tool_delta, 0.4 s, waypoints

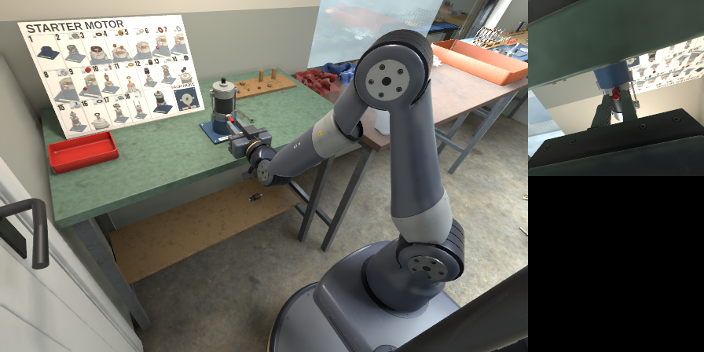R -47 437 671, -51 -1 86, -86 -1 -51, 19. Base. Camera 1353, 6 69 72, 100 -9 0

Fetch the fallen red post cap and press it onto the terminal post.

R499500498500500500481 B500500500
